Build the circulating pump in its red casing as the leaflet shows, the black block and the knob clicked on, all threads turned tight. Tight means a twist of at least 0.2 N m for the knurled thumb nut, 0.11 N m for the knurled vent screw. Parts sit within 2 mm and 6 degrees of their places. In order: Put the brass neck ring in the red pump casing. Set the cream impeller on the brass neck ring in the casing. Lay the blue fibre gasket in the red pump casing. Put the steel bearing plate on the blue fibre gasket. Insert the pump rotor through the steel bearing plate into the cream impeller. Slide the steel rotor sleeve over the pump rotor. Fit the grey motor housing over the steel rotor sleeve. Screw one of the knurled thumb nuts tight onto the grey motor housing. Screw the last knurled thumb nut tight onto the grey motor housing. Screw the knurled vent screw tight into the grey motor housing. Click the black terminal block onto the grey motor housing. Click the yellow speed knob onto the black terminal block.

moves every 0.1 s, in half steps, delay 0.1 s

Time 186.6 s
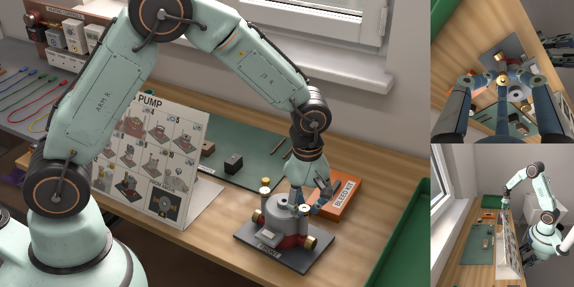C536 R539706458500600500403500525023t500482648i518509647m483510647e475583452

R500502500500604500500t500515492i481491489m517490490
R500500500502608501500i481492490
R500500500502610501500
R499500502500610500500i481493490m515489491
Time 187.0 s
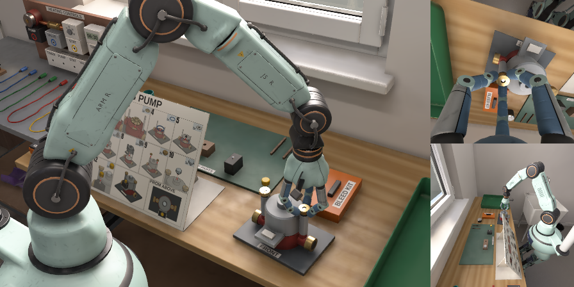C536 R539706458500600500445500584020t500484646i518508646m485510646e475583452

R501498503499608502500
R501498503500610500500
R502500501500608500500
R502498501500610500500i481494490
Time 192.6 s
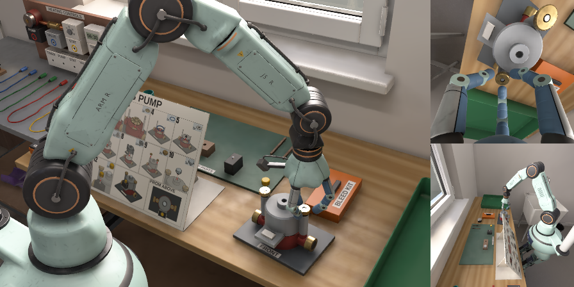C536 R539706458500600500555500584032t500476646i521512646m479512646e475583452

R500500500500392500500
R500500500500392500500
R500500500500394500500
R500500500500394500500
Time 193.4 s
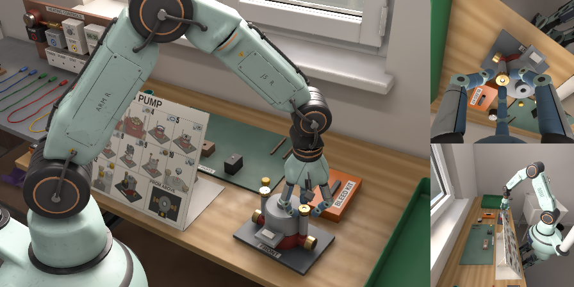C536 R539706458500600500418500558032t500476646i521512646m479512646e475583452

R500500500500440500500
R500500500500480500500
hold
hold
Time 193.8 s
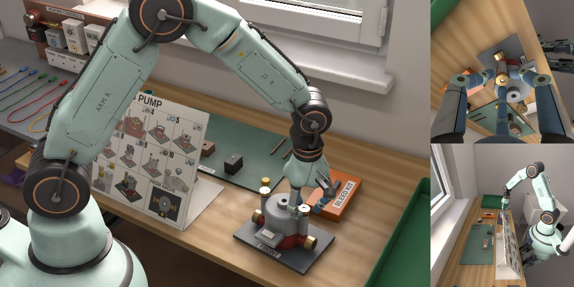C536 R539706458500600500401500515032t500476646i521512646m479512646e475583452

hold
hold
R500502500
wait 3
Rt500505500i496498500m503498500
R500500500500502500500
R502500501500506500500i496498500m503498500
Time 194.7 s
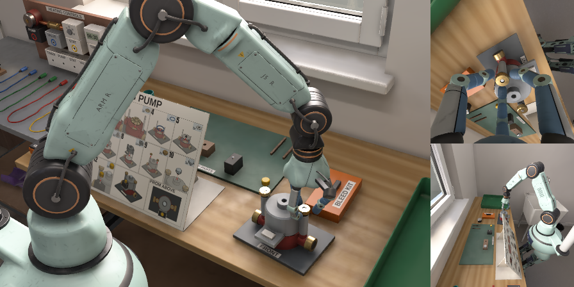C536 R539706458500600500401500515031t500477646i520511646m479512646e475584452

R502500501500508500500t500505500i496498500m503498500
R500500500500510500500i498499500m504498500
R500500500500520500500t500501500i499500500m500499500
R500500500500556500500t500505497i492496496m506496497
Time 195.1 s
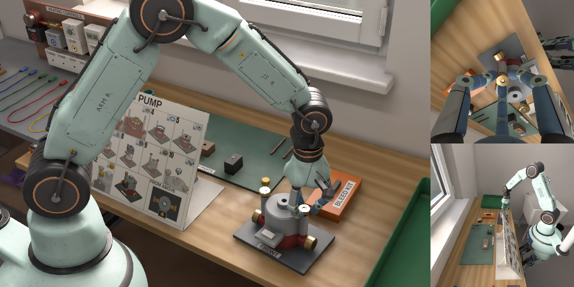C536 R539706458500600500402500520023t500482647i518510647m482510647e475584452

R500502500500590500500t500509495i487493493m511493494
R500500500500604500500t500510495i485492492m513493493
R500500500500608500500t500510495i484492492m513492493
R500500500500610500500t500511495i483492491m514491492
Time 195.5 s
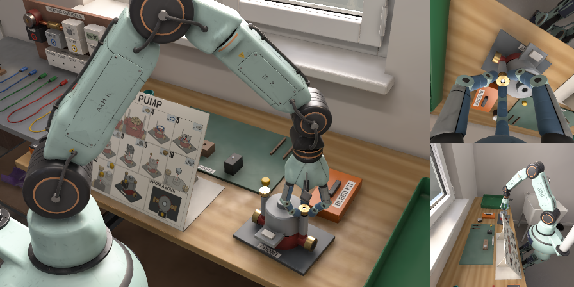C536 R539707458500600500422500563020t500483646i517509646m484510646e475584452

R500498500500608500500t500512494i482492490m515490491
R500498500500608500500
R502500501500608500500m514490492
R502498501500608500500
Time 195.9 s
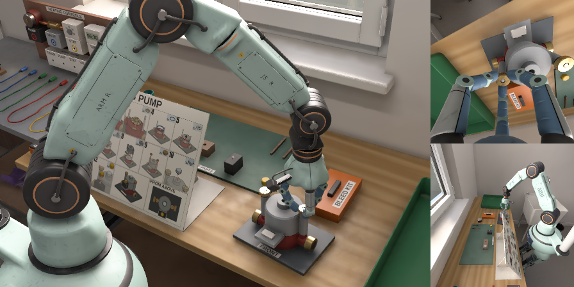C536 R539707458500600500504500600020t500483646i517508646m485510645e475583452

R502498501500610500500
R502500501500608500500
R502498501502606501500
R502498501502608501500
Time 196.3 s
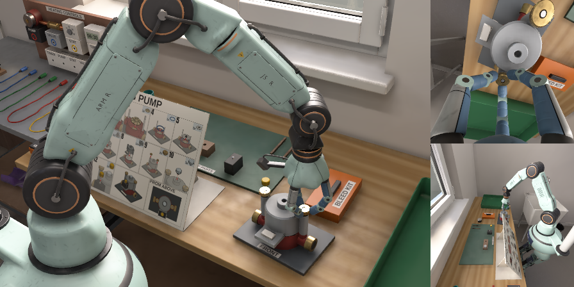C536 R539707458500600500576500565020t500483646i517508646m485509645e475584452

R502500501500608500500i482493491
R502498501500610500500
R503498499500608500500
R503500499500608500500
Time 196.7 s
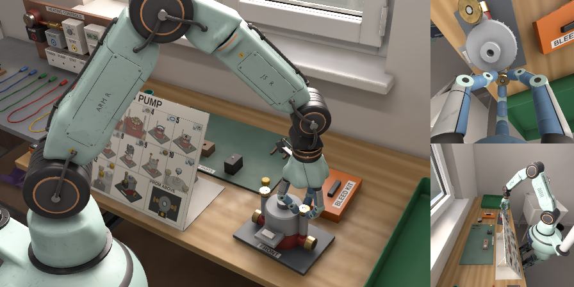C536 R539707458500600500599500488020t500483646i516508646m484509645e475584452

R503500499500608500500
R503498499500608500500
R503498499500608500500
R501498498500608500500
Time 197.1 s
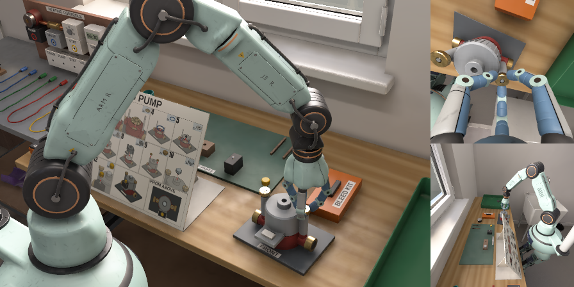C536 R539707458500600500559500419020t500482646i516508646m484508645e475584452

R501498498500608500500
R501500498500608500500
R501500498500610500500
R501498498500610500500m516493492
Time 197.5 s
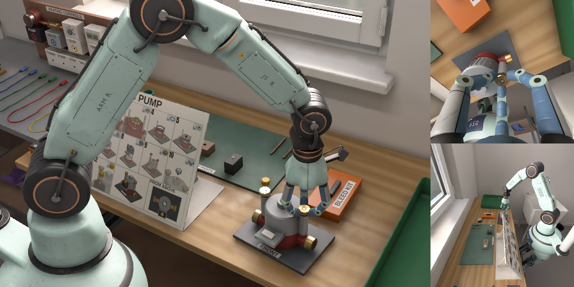C536 R539707458500600500482500402020t500483646i515508646m484508646e475584452

R501498498500610500500
R500500500500610500500
R500500500499600502500
R500498500499564502500
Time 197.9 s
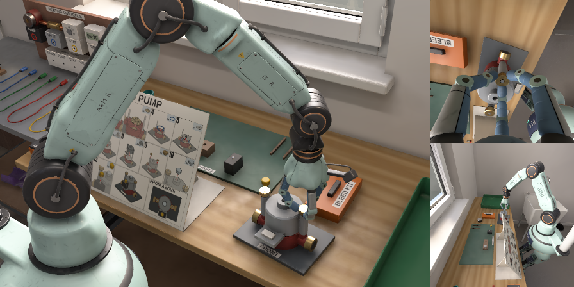C536 R539707458500600500415500447020t500483646i516509646m484509646e475584452

hold
Rt500508497i488496495m510494495
hold
hold
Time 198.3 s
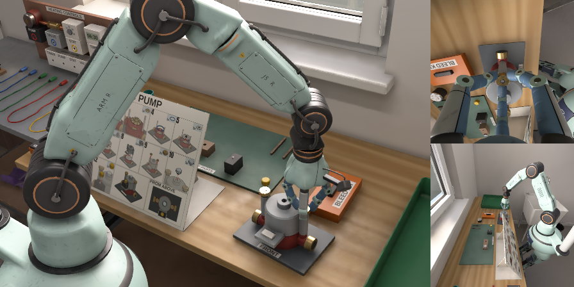C536 R539707458500600500404500473020t500483646i516509646m484509646e475584452

hold
R500500500500498500500t500504498i494497497m505497497
R500500500500492500500t500500499i500499500m501500500
R500500500500480500500t500498500i502501500m498501500
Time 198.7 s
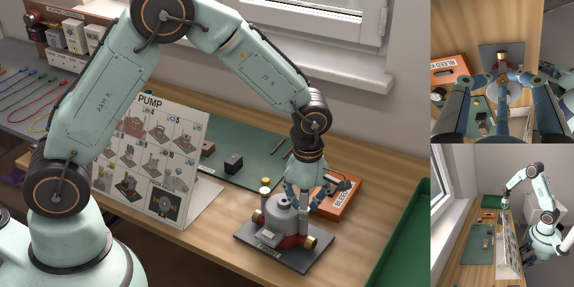C536 R539707458500600500404500471021t500483646i516509646m483510646e475584452

R500500500500464500500t500496500i503502500m497502500
R500500500500436500500t500496500i503502500m497502500
R500500500501410498500
R500500500501400498500t500498500i502501500
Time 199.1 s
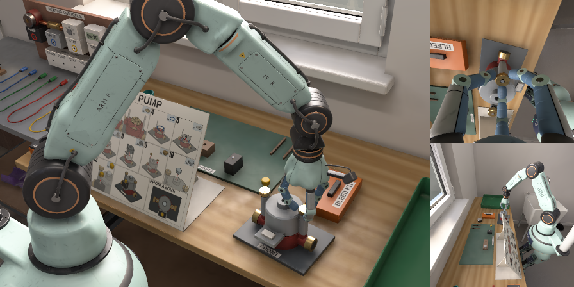C536 R539707458500600500422500438029t500478646i519511647m480511646e475584452

R498500499500398500500t500498500
R500500500500400500500
R500500500500396500500
R500500500500398500500
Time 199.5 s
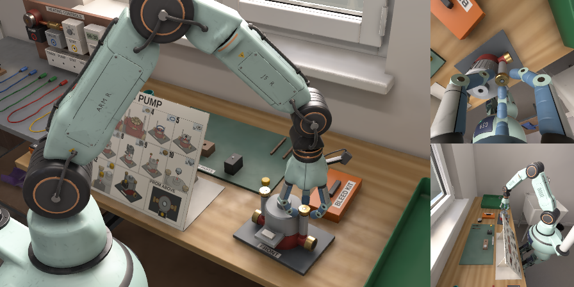C536 R539707458500600500488500401032t500476646i521512647m479512646e475584452

R500500500500400500500
R500500500500398500500
R500500500500398500500
R500500500501398498500
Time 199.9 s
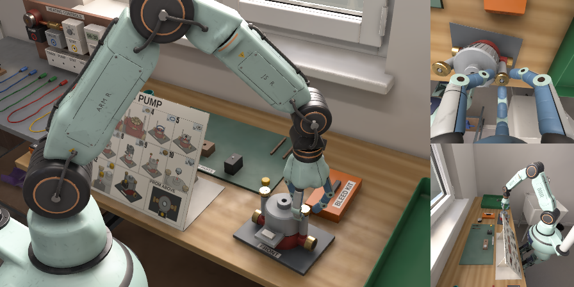C536 R539707458500600500561500421032t500476646i521512647m479512646e475584452

R500500500501398498500
R501500498500398500500
R501500498500398500500
R500500500500398500500
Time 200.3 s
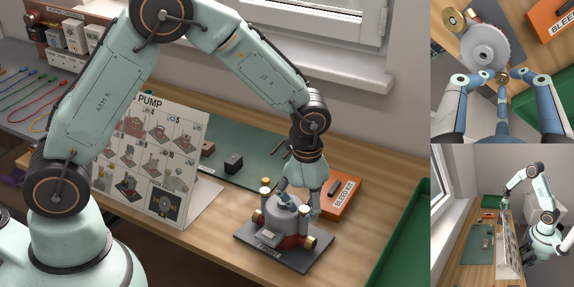C536 R539707458500600500599500486032t500476646i521512647m479512646e475584452

R500500500500400500500
R500500500500400500500
R500500500498396499500
R500500500498396499500
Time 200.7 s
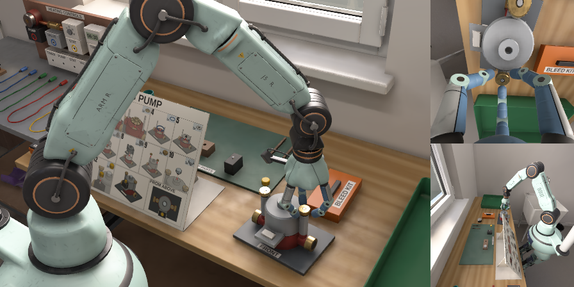C536 R539707458500600500581500559032t500476646i521512647m479512646e475584452

R500500500500398500500
R500500500500398500500
R500500500500398500500
R500500500500398500500
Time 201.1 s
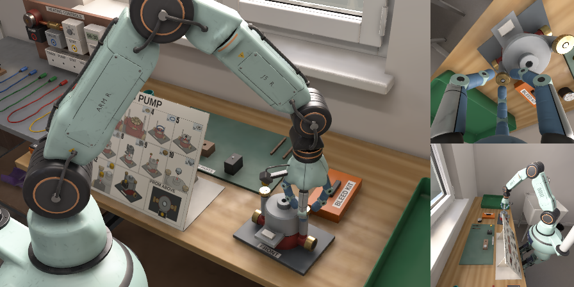C536 R539707458500600500525500597032t500476646i521512647m479512646e475584452

R500500500500406500500
R500500500500440500500
R500500500500480500500
hold
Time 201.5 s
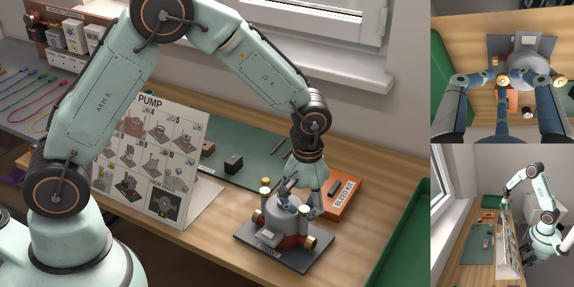C536 R539707458500600500462500592032t500476646i521512647m479512646e475584452

hold
R500500500500502500500t500504500i496498500m504498500
R500500500500504500500
R500500500500506500500i496498500
R500500500500508500500t500504500i496498500m504498500
